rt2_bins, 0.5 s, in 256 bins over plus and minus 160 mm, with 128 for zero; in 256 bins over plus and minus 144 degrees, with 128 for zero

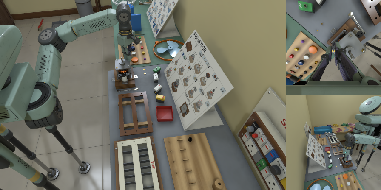R 583 374 133, 0 1 -100, -71 -70 0, 7. Base. Camera 571 -477 770, 6 66 -75, 99 -14 -4

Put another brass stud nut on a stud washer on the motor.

0 126 127 128 128 128 99 225 128 128 128
